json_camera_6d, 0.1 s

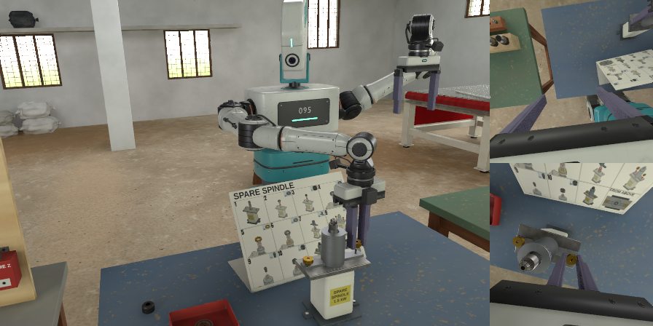R 292 207 1005, 3 96 29, 89 -16 42, 24. L 557 -181 1265, 4 96 29, -94 13 -31, 128. Base. Camera 689, -4 -96 -29
{"right": {"position": [0.292, 0.207, 1.005], "rotation": [-0.447, -0.245, 0.860, 0.894, -0.157, 0.419], "gripper": 0.024}, "left": {"position": [0.557, -0.181, 1.265], "rotation": [0.334, 0.259, -0.906, -0.942, 0.130, -0.310], "gripper": 0.128}, "base": [0.000, 0.000, 0.000]}

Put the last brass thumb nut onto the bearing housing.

{"right": {"position": [0.291, 0.212, 1.007], "rotation": [-0.446, -0.246, 0.861, 0.895, -0.157, 0.418], "gripper": 0.000}, "left": {"position": [0.558, -0.181, 1.265], "rotation": [0.334, 0.259, -0.906, -0.942, 0.130, -0.310], "gripper": 0.128}, "base": [0.000, 0.000, 0.000]}
